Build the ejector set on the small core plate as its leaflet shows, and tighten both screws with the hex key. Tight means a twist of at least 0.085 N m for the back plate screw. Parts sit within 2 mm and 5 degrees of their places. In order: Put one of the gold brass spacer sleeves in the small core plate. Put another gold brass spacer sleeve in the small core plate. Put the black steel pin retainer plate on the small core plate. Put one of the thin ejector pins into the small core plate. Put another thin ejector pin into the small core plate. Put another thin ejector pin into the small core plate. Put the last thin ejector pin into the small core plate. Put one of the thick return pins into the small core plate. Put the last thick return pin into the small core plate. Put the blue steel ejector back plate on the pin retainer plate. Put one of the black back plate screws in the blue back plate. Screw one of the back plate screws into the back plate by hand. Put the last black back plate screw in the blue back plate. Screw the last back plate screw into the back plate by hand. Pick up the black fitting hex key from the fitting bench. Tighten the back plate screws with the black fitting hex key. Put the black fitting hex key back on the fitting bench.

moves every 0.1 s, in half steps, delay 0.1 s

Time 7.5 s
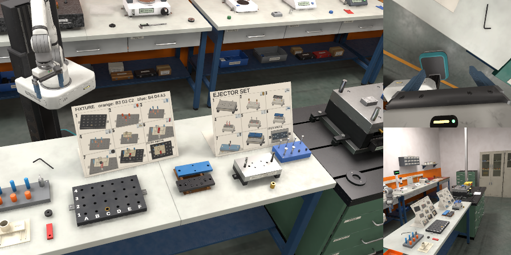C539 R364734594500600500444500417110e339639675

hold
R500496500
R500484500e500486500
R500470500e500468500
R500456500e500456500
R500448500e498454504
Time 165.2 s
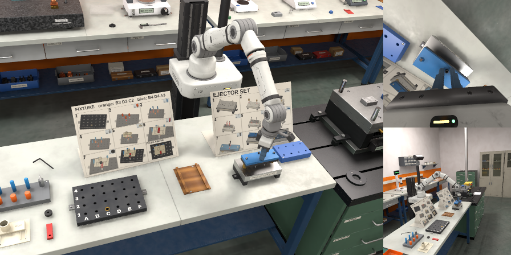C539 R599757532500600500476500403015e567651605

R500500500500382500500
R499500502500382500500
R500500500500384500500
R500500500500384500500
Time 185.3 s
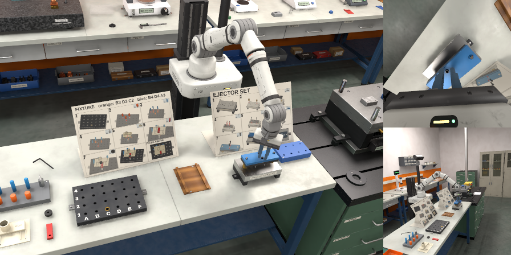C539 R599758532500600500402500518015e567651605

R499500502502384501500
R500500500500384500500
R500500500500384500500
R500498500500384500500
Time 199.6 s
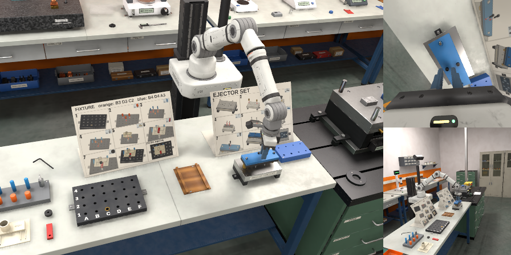C539 R599752532500600500503500600020e567648606

R500398500
R500394500
R500392500
R500394500
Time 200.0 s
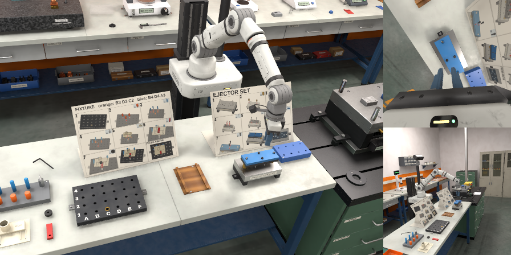C539 R599731532500600500503500600020e564641612

R500394500
R500400500
R500420500
R499444502
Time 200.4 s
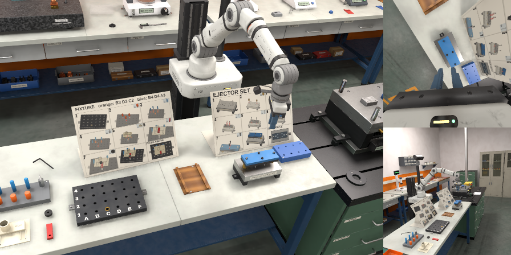C539 R599711532500600500503500600020e563636616

R500470500
hold
hold
hold
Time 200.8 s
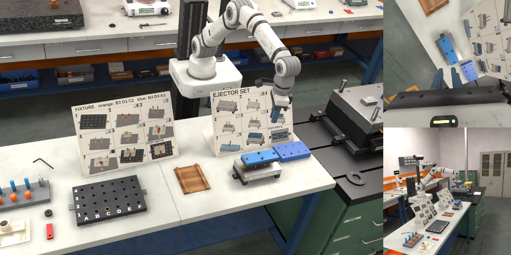C539 R599707532500600500503500600020e563636616

hold
B498500505
B496500513
B493500525
B490500539
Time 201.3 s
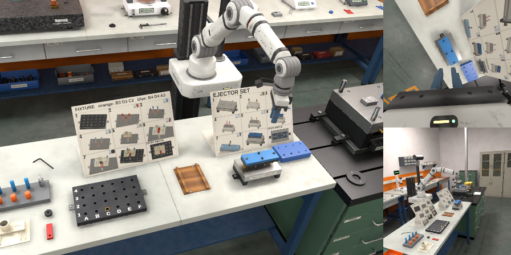C539 R600707534500600501502499600020e563636618

R503498504 B487501551
B484501563
B482502575
R501500503498498499500 B480503588
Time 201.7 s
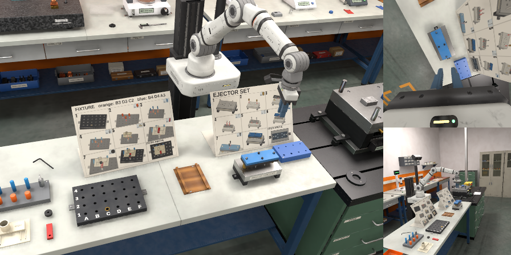C539 R612707547500600501493499600020e568636628

B478503600
R504500502 B476504612
B475505622
R502500501 B474507630
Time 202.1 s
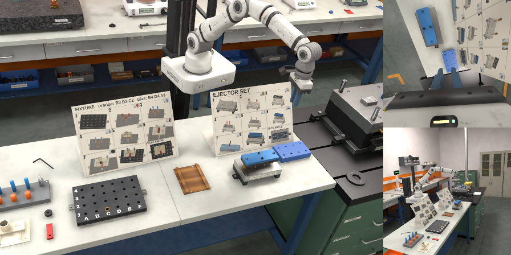C539 R631707571500600500475500597020e573636643

B474507638
R498498504 B475508644
R499498502500500500500 B477511643
R504504500 B477511644
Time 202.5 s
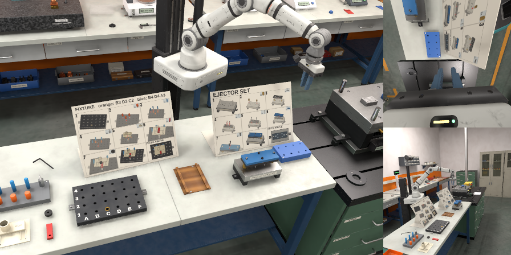C539 R650707605500600500455500589020e578636664

B478511644
B481514637
B483516629
B484514627
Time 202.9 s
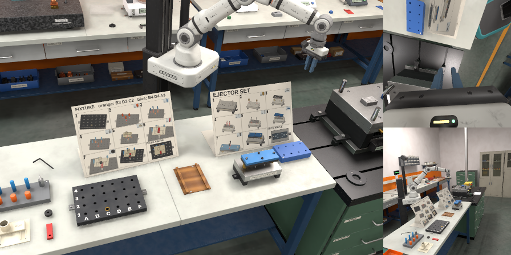C539 R663707644500600500436500577020e579636684

B487516618
R498498499 B491520598
R505506498 B492520583
B492519569
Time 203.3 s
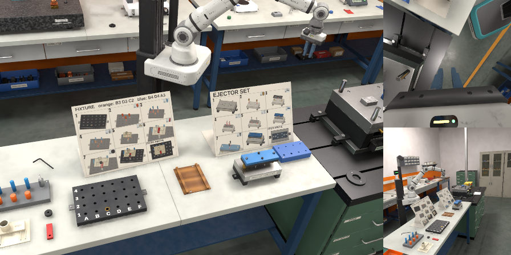C539 R670707680500600500421500562020e579636701

R494494495 B495521552
B498523536
R504504497 B497523521
B491523502
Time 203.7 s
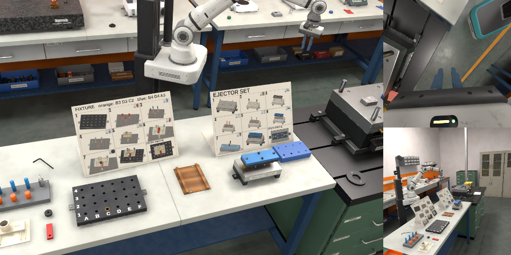C539 R671707697500600500415500553020e580636707

R496496494500502500500 B482524486
R497498496 B471523481
B461521474
R496498498 B453520465
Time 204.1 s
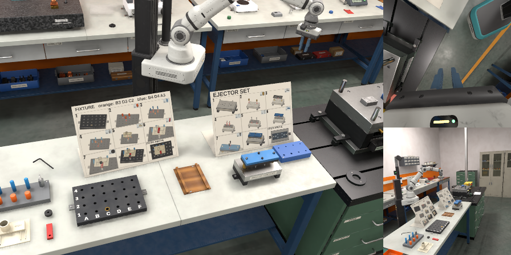C539 R662707686499600500420500560020e569636704

B447518457
B441516448
R497498501 B437515441
R496498498 B434513436
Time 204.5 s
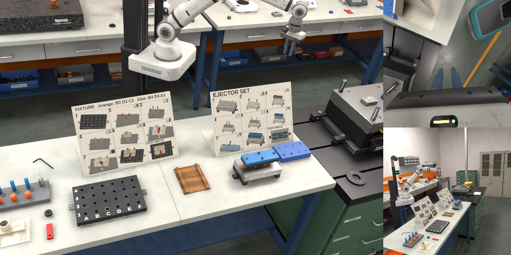C539 R635707671500600500429500571020e545636702

B433510433
B435508432
B438506431
B442506431
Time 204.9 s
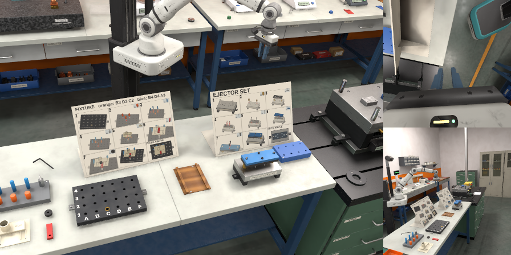C539 R598707657500600500443500582020e516636703

R500500500 B447505435
B455502443
B463501451
R503504499 B471502460
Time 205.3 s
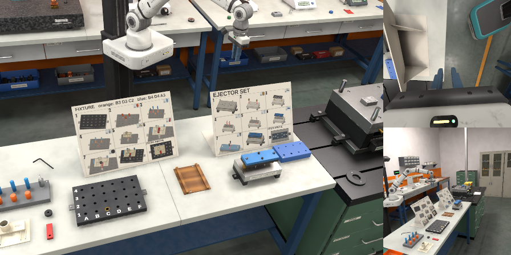C539 R566707649500600500456500590020e493636706

R503500504 B480501472
R504502502 B490500485
R504502500
hold
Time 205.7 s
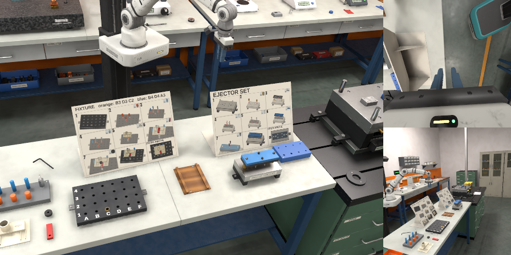C539 R554707646500600500462500592020e487636708

hold
hold
hold
hold
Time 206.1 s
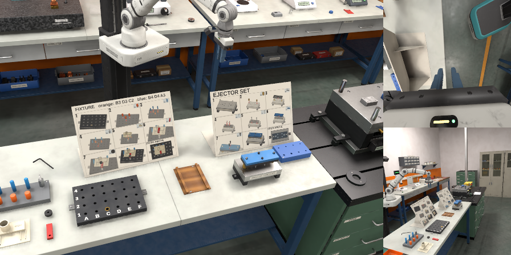C539 R555707646500600500462500593020e487636708

hold
hold
B500500500
B503500499
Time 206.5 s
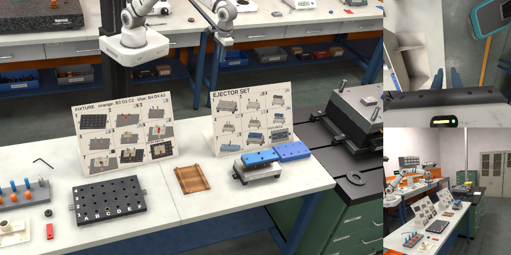C539 R555707646500600500462500593020e487636708

B507500496
B512500493
B517500488
B522500483
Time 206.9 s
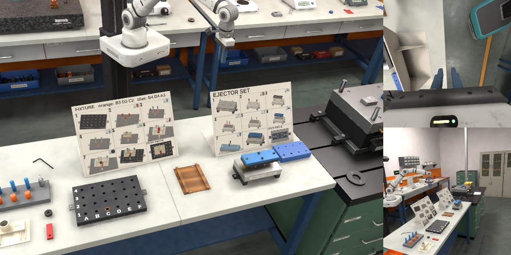C539 R557707643500600500462500593020e490636704

B526499476
R498500499 B531498471
B535497468
B539496466
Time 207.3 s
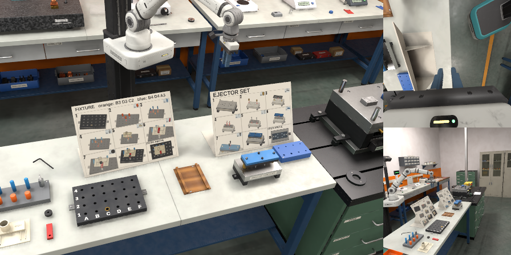C539 R560707631500600500465500594020e496636693

R501502498 B542496465
B545495466
B547494467
B549493469
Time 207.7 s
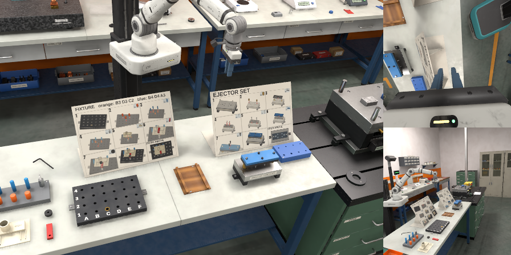C539 R561707608500600500473500596020e502636674

B551492473
B551492478
B552491481
B551491483
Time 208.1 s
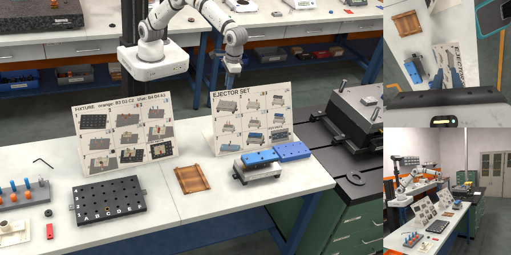C539 R559707580500600500483500599020e507636652

R502500501 B549491483
B547490484
B545489485
B543488487
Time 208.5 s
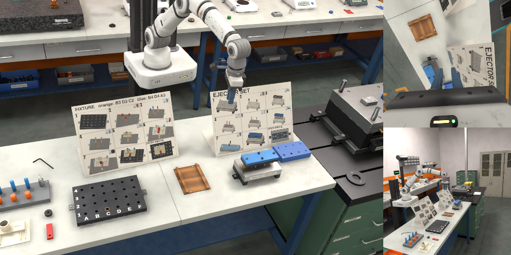C539 R559707555500600500490500600020e512636631

B541488488
B538487490
B534487492
B530486495
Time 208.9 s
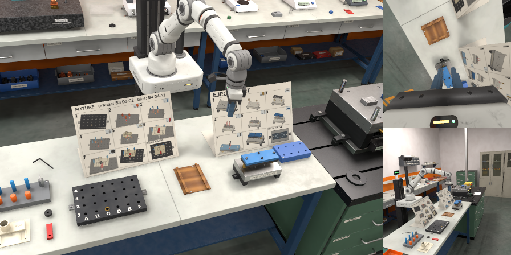C539 R556707534500600500497500600020e514636613

B526485499
B521485502
B517484505
B512483509
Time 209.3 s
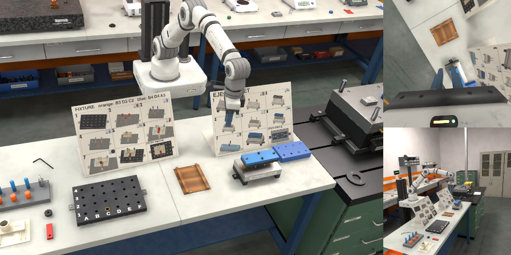C539 R553707521500600500502500600020e515636603

B507483511
hold
hold
hold
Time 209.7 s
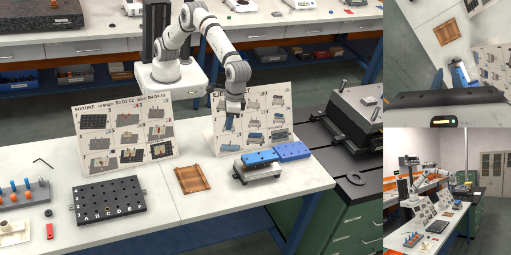C539 R555707518500600500501500600020e517636602

hold
hold
hold
hold
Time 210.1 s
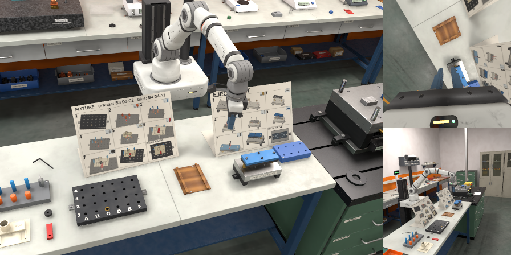C539 R556707519500600500501500600020e517636602

hold
R489486499499502497500 B500500500
R471476499498506495497
R437486495497508492500
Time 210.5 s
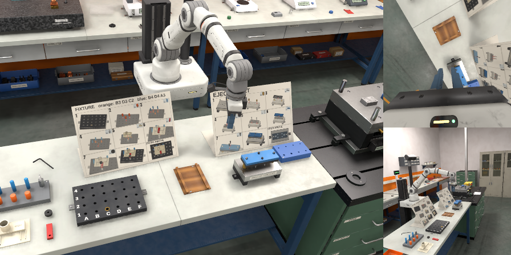C539 R553705519501600499502500600020e515634603

R409508494496508491500
R392524493496510489500
R387528492496510489500
R387532492496510491500
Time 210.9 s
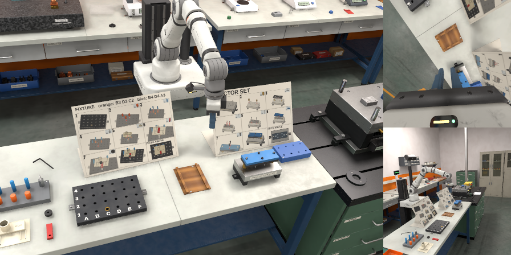C539 R533708517509600497509502600017e504629606

R387534492496510491500
R389532493496510491500
R387532492496510491500
R387532492496510491500
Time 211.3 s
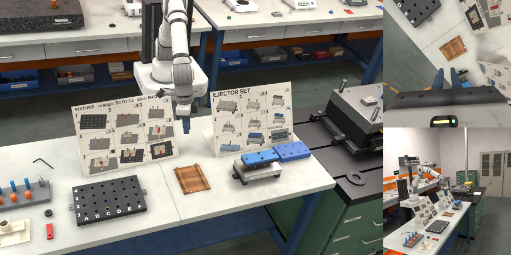C539 R510715515515599493516505599017e493627606

R387534492496510489500
R387532492496510489500
R387534492496510491500
R390532492496510491500
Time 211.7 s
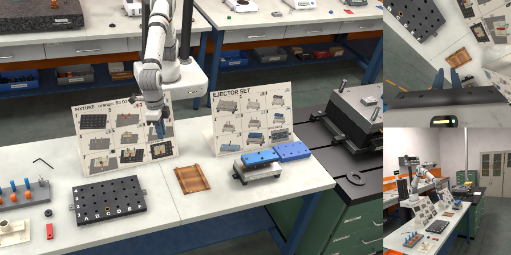C539 R487722513522597489524506597017e482629604

R390532492496510491500
R387532492496510491500
R387532492496510491500
R387532492496510491500
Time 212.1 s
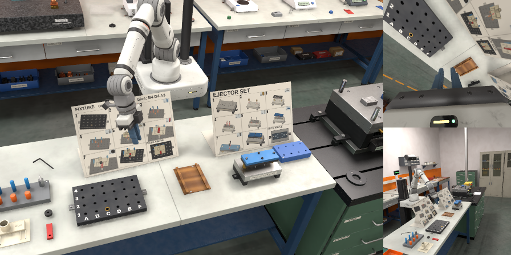C539 R465729511528595485531506595017e470634601

R388532491496510491500
R387534492496510491500
R389534493496510489500
R389532493496510489500
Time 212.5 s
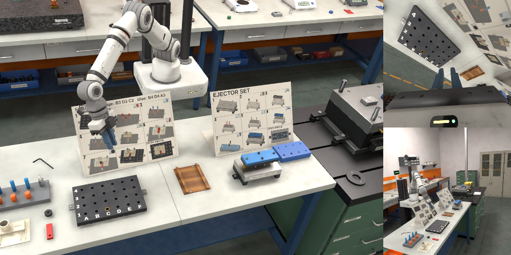C539 R442736509533592480538506592017e456642597

R387532492496510491500
R387532497496510491500
R387534501496510491500
R390534509496510491500
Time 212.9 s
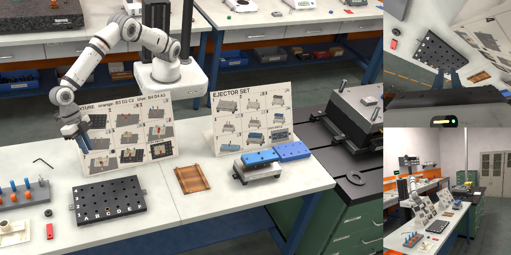C539 R419742507538589475544506589017e441655595

R392532519494510490500
R394530532495510488500
R396530542496512489500
R401532551496512491500
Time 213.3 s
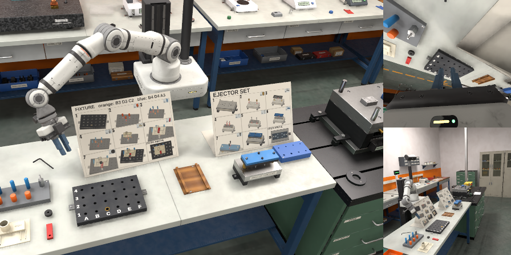C539 R397749513543585470551504586017e427667597

R406530558496510491500
R412534563495510488500
R418544564496510489500
R431560557496510489500
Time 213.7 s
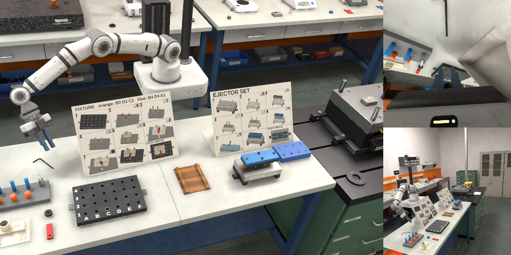C539 R378756525547581464558503582017e415677604

R444572545496512489500
R460586531494512490500
R474588520496510491500
R488574510496508494500
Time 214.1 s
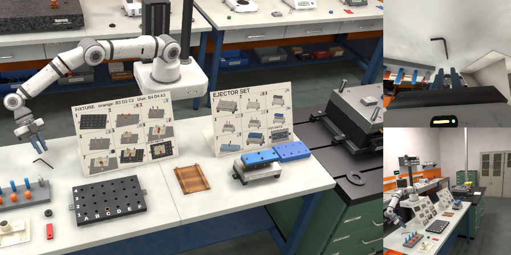C539 R369772532550576458564501577017e408692608

R496554503498506495500
R498528499
hold
hold
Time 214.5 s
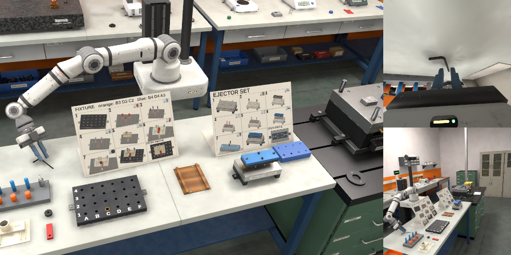C539 R368780532551574456566500575017e406699608

hold
R502500501
R503504499
R503508499
R501510498
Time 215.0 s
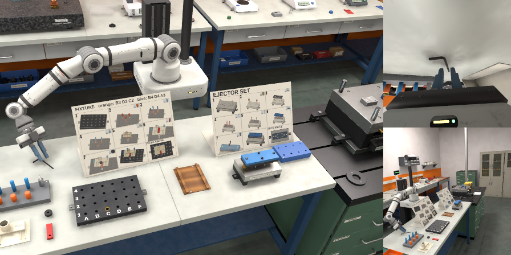C539 R368780532551574456566500575017e406699608

R501512498
R503510499
R503510499
R500508500
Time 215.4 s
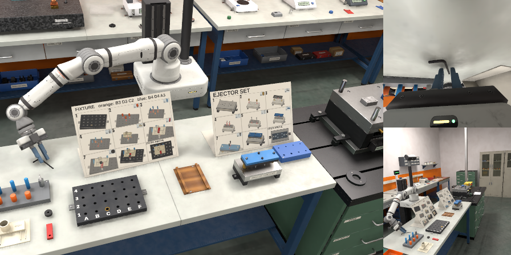C539 R369782532551574456566500575017e406700608

R500508500
R500506500
R500500500
hold
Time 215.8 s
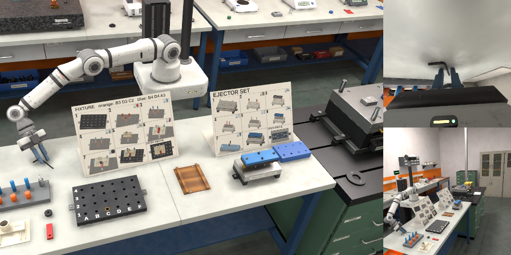C539 R369783532551574456566500575017e406701608

hold
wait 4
R500500500500500500483
hold
hold
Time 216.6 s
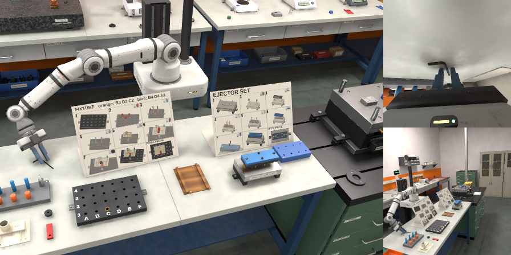C539 R369783532551574456566500575013e406701608

hold
hold
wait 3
R500488500
R500470500499498502500
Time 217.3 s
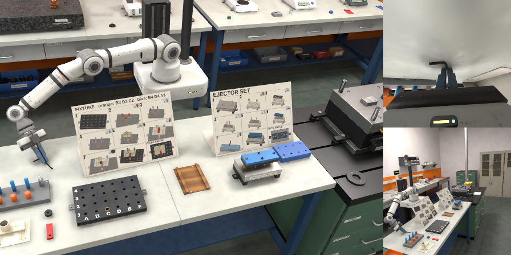C539 R369783532551574456566500575005e406701608

R500436500493488505500
R504408497484478510500
R512390490478470512500
R524386483475464514500
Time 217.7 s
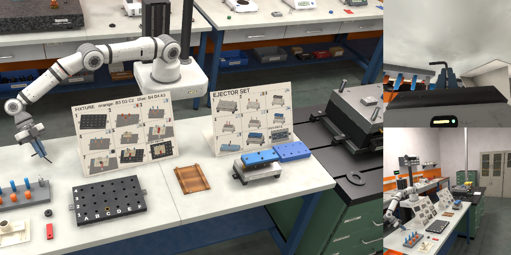C539 R369769531552573456558509581005e408689609

R542394470472460515500
R557406457470458514500
R574432446472460515500
R586454436472462515500
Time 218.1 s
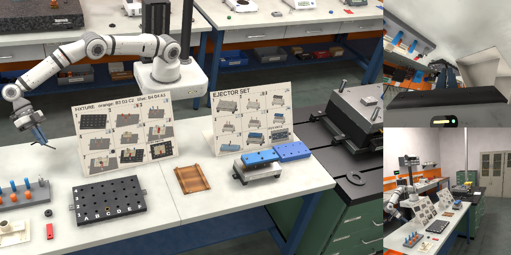C539 R379749525557570457531530590005e414677606

R595476431475464514500
R598490431476466512500
R600498434477468511500
R604500440477468511500
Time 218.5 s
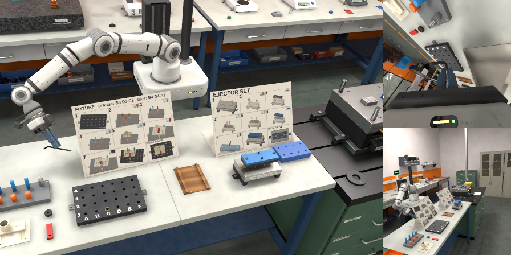C539 R398744511561568459505548587005e423672598

R608502449476468512500
R610502455476470512500
R614500465477470511500
R616500474475470510500
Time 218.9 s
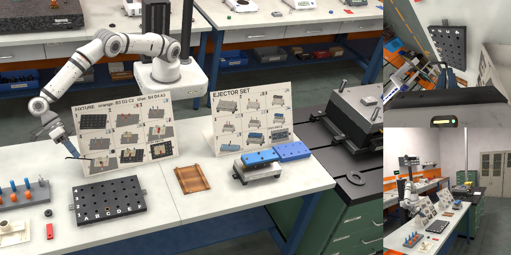C539 R421745501564566461482562576005e434667592

R618502483475470510500
R621502491475470510500
R621500500475468510500
R619500508477470511500
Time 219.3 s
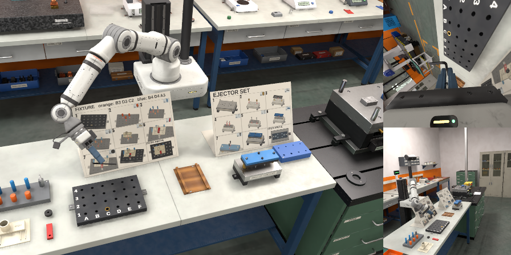C539 R445745499568564464463572558005e445659589

R617502516477470511500
R618502524477470511500
R617502530478470509500
R615500533478472509500
